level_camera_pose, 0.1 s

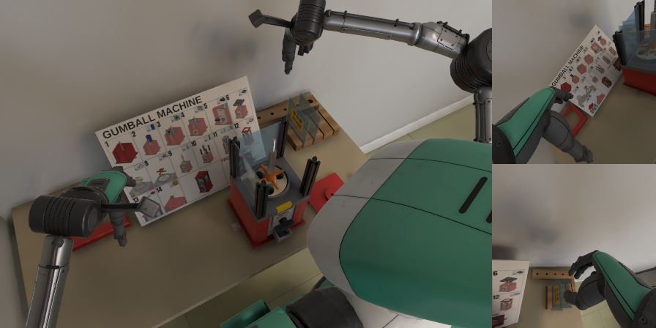R 112 586 701, -4 100 0, 10 1 99, 31, tips 15 24 124, 24 69 125, 6 70 126, -10 40 66, -22 39 59. L -227 608 300, -1 100 0, 9 0 -100, 96, tips 15 16 121, 21 -108 123, 4 -110 123, -13 -111 119, -28 -108 100. Base. Camera 925, 1 83 56, 100 -1 0
R528646425496600500510501599031t500500500i500500500m500500500r500500500l500500500 L443652325499600500509500400096t500500500i500500500m500500500r500500500l500500500 B500500500

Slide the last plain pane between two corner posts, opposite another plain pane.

R535654431498600500543501590030 Li500496497
